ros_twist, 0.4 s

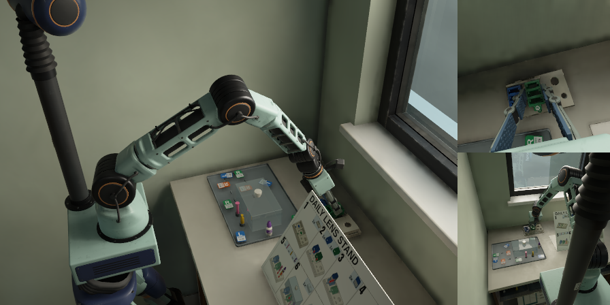R 687 43 70, 46 1 -89, 3 -100 0, 37. Base. Camera 63 -978 1110, 22 79 -58, 96 -29 -4

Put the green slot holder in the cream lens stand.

twist: {linear: {x: -0.001, y: 0.000, z: -0.021}, angular: {x: 0.00, y: 0.00, z: 0.00}}
gripper: {position: 0.031}
cmd_vel: {linear: {x: 0.000, y: 0.000}, angular: {z: 0.000}}
